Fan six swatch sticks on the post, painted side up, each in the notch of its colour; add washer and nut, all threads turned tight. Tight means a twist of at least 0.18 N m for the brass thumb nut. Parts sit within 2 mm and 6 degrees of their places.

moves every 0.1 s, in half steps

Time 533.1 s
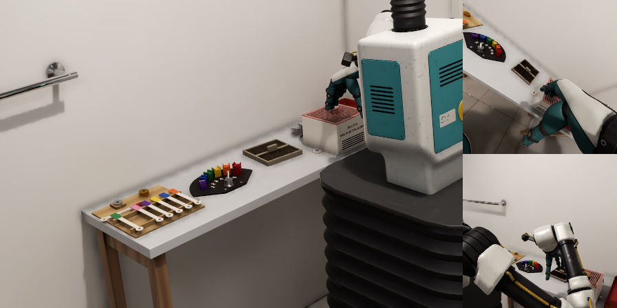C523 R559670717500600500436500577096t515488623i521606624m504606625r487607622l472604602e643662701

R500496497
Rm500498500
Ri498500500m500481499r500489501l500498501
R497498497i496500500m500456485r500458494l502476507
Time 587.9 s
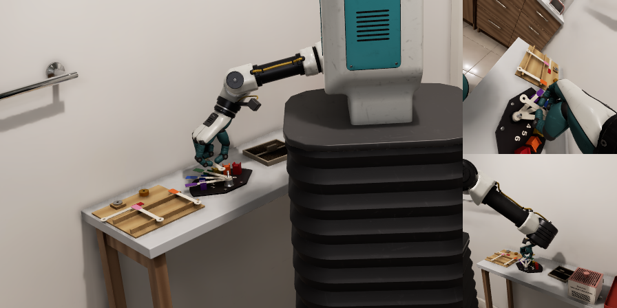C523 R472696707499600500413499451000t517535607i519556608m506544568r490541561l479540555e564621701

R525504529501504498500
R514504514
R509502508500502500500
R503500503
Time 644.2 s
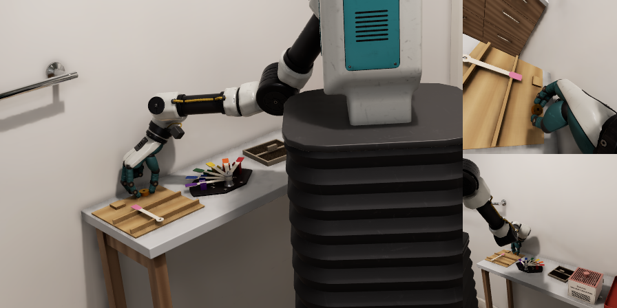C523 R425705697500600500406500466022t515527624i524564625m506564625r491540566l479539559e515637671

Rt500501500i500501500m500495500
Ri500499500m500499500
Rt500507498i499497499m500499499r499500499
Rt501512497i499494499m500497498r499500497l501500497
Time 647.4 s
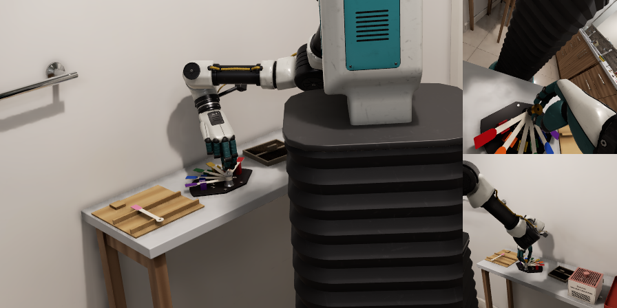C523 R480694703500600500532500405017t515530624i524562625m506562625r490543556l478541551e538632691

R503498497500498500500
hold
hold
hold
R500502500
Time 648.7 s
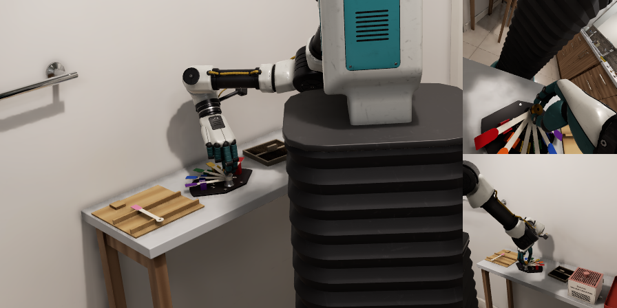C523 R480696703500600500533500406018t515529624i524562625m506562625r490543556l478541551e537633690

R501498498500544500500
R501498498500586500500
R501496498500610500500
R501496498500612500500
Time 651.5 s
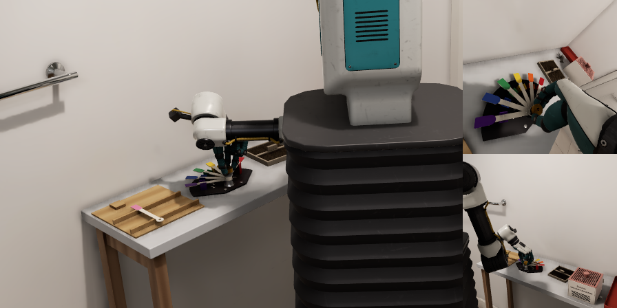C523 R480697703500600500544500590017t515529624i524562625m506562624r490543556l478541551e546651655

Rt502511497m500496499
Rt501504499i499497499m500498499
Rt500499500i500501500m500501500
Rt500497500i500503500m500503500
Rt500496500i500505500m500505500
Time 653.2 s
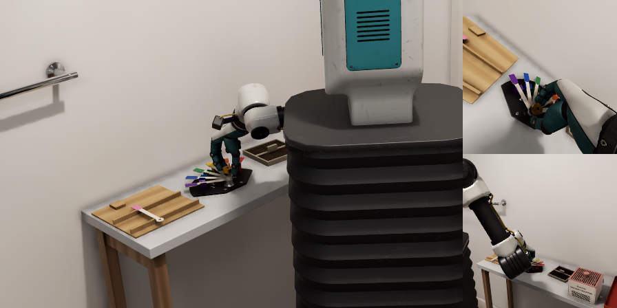C523 R480697703501600501428500570031t515524624i524570625m506570626r490541566l479539560e576642671

R498496496499392502500
R498496499499392502500
R498496499499404502500
R498496499500418500500
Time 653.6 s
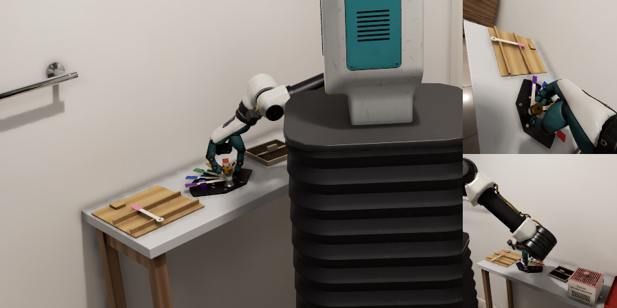C523 R480697703500600500400500508031t515524624i524570625m506570626r490541566l479539560e581625692

R498496499500426500500
R498498499500430500500
R497496500500432500500
R500496500498434499500
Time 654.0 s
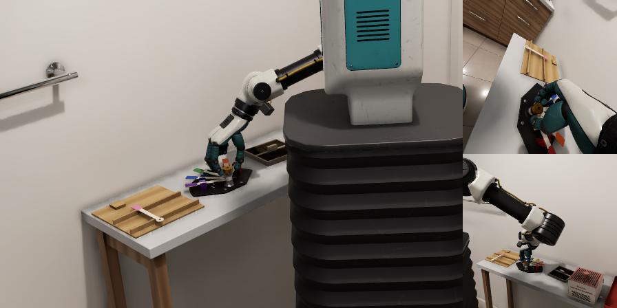C523 R480697703500600501408500461031t515524624i524570625m506570626r490541566l479539560e575615703

R498496499498432499500
R498496499500424500500
R498496496499418502500
R498496496499406502500
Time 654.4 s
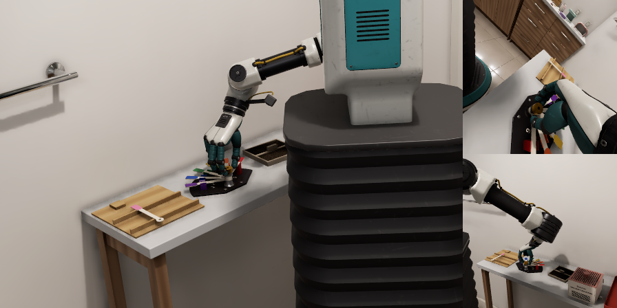C523 R480697703500600501439500421031t515524624i524570625m506570626r490541566l479539560e565617704

R498496496500398500500
R497496497501392498500
R498498499501390498500
R498498496500420497500
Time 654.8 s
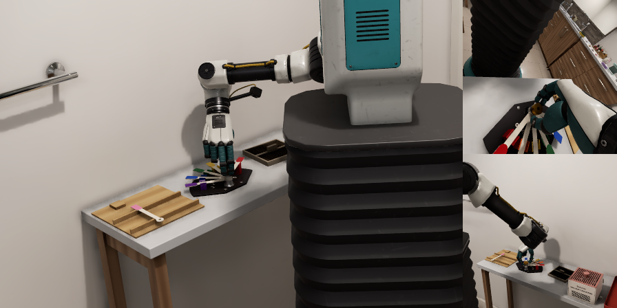C523 R480697703498600500507500400031t515524624i524570625m506570626r490541566l479539560e547629696

R501496496500460497500
hold
R503498500
hold
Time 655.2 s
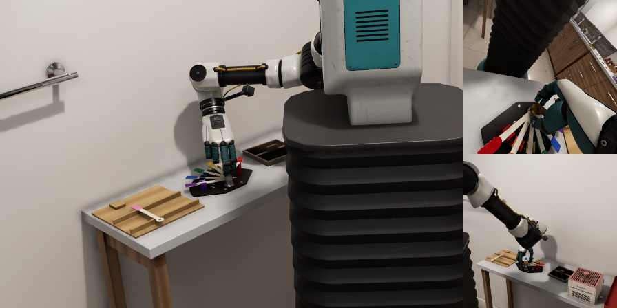C523 R480697703500600500516500401031t515524624i524570625m506570626r490541566l479539560e541631693

hold
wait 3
R501498498
hold
R500498497
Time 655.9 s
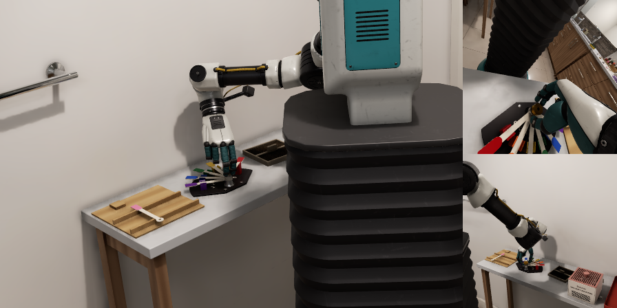C523 R480697703500600500516500401031t515524624i524570625m506570626r490541566l479539560e541631692

hold
hold
Rt500505500i500495500m500494500
hold
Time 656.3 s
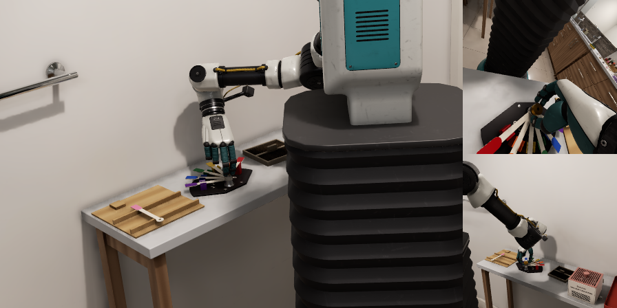C523 R480697703500600500516500401026t515526624i524568625m506567626r490541566l479539560e541631692

Ri500495500m500494500
Rt500504500i500495500m500494500
Rt500499500i500495500m500494500
Ri500497500m500499499
Rt500505499i499498499m500498498l500500499
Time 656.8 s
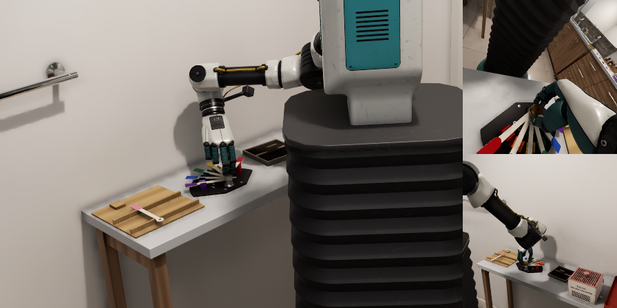C523 R480697703500600500516500401020t515527624i524563626m506561626r490541566l479539560e541631692

Rt501511497i499496498m500495497r500500497l500500498
Rt501515496i498493498m500493497l500500497
Ri499493498m500493497r500500497
R501496498500512500500i499492498m500492497r500500497l501500497
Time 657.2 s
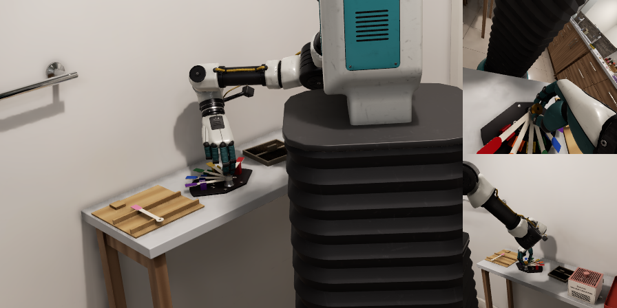C523 R480697703500600500515500401017t515529624i524563625m506561625r490540563l479539557e541631692

R501496498502552501500r500500497
R501498498503590500500r500500497l501501498
R503496500500610500500i498493498m499493497r500500497l500500498
R503496500499610502500
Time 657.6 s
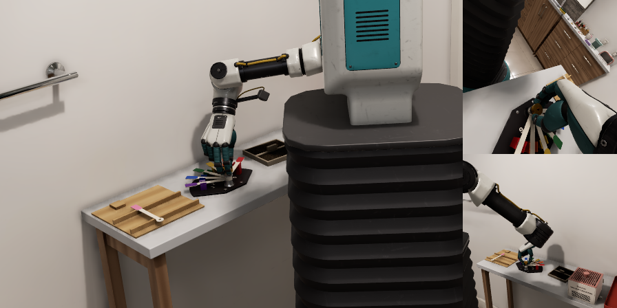C523 R480697703500600501459501409017t514529624i524562625m506561625r491540559l479540554e555625699

R501496498499600502500t503513497r500501498l500500498
R501498498500590500500
R501498498500582500500
R501498498500574500500r499501499l500501499
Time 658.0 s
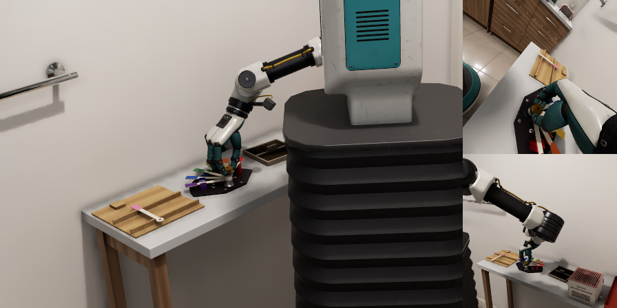C523 R480697703501600500415501448017t515530624i524563626m506561625r491541557l479540552e569615705

R500498497502570501500
R501498496502568501500
R501496496500570503500r500501499l500501499
R501496496499572502500
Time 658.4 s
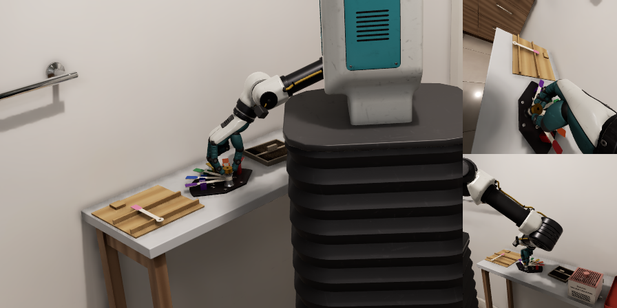C523 R480697703500600500400500492017t515530624i524563626m506561625r490542556l478541551e577618699

R500498497500572500500
R498498496501584498500
R498498496501598498500
R498498496502612501500
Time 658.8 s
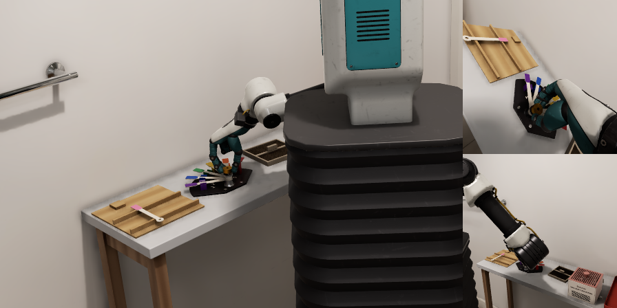C523 R480697703500600499413501549017t515530624i524563626m506561625r490543556l478542551e580632685

R498498496502618501500
R498498496501618498500
R497498497501616498500
R497498497501618498500
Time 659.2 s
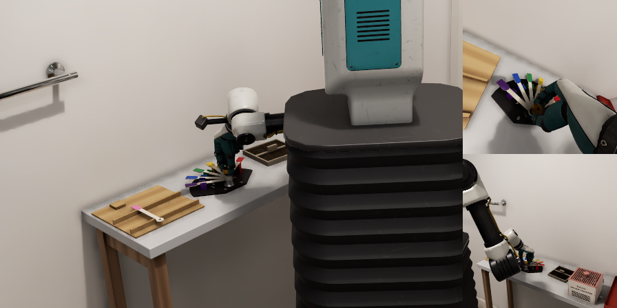C523 R480697703500600500473500596017t515530624i523563625m506561625r490543556l478542551e568647663

R495498496501618498500
R495498496500618500500
R495498496500614500500
R495496496500590497500
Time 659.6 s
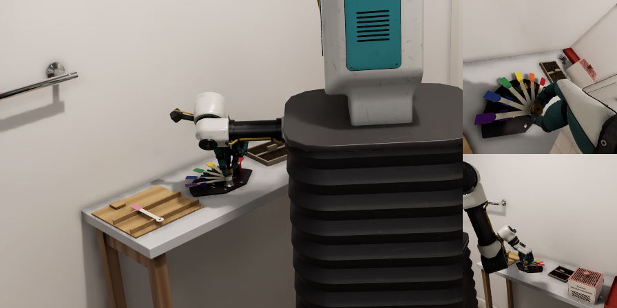C523 R480697703499600500548500588017t514530624i523563625m506561625r490543556l478542551e547651655

R495496496500548497500
hold
hold
Ri499493498
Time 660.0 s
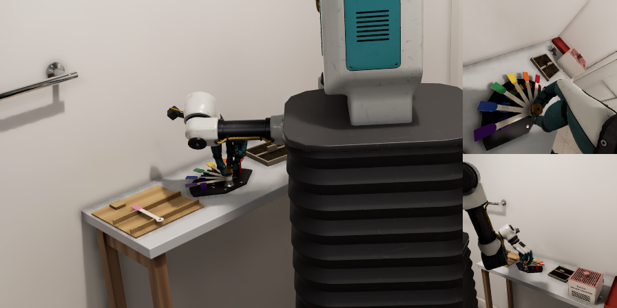C523 R480697703500600500558500581017t514530624i523563625m506561625r490543556l478542551e541651656

Rt501506499i500497499m500497499
Rt500499500i500501500m500501500
Rt500498500i500502500m500502500
Rt500496500i500504500m500504500
Rt500494500i500506500m500507500r500499502l500499502
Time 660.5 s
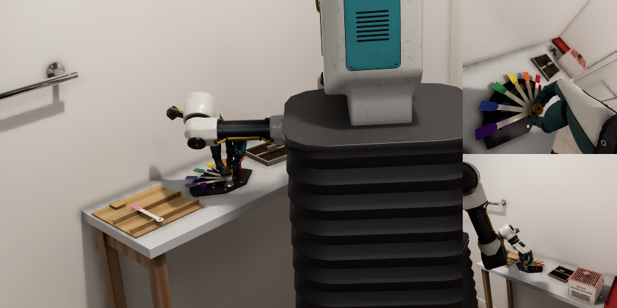C523 R480697703500600500558500581024t514526624i524566626m506565626r490543556l478542551e541651656

Rt501496500m500507500r500499504l500499503
Rr500497505l501498506
Rt501500500i500500499m500501500r500499506l500500504
R501498498500474500500i500499500l500500502
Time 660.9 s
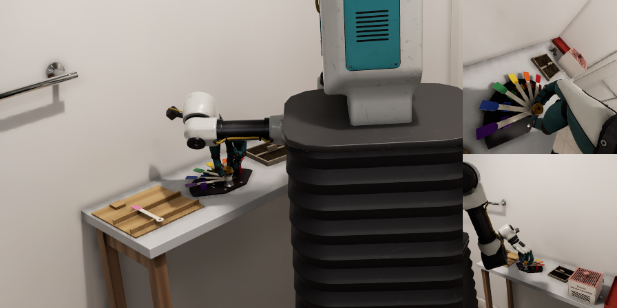C523 R479697703500600500558500582032t515523624i524570625m506571626r490540563l478540556e541651656

R500498500500432500500r500501503l500500502
R503498500500398500500r500500502
R504496498502386501500r500500502
R504496498502384501500l500500501
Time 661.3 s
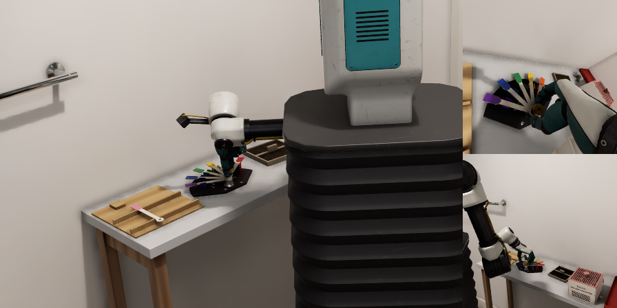C523 R480697703500600500495500600031t515523624i524569626m506570625r490540565l478540558e557651657

R501496498502384501500
R498496499500384500500l501500501
R500496497500382500500
R500496497499382502500l501499501
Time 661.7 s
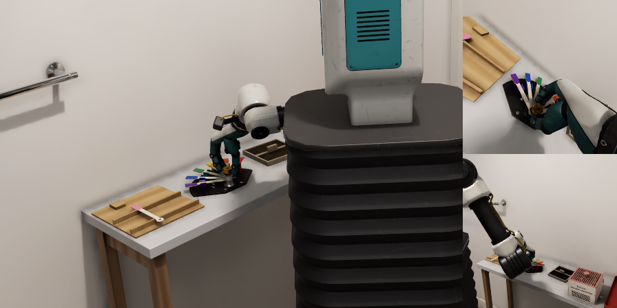C523 R480697703501600501426500567031t515523624i524569626m506570625r490541566l479540559e576642672

R500496497499384502500
R498496499499394502500
R498496499499410502500
R497496500499422502500
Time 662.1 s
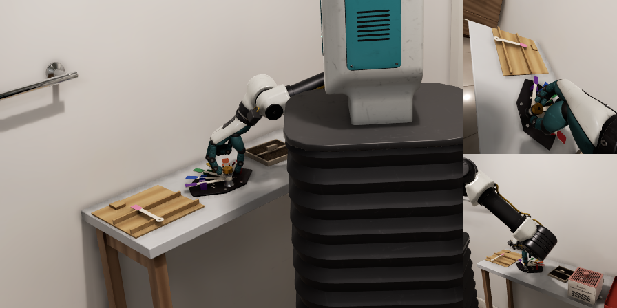C523 R480697702500600500400500505031t515523624i524569626m506570625r490540566l479539560e580625693

R497496500500426500500
R497496500500430500500
R498496499500432500500
R498496499500432500500
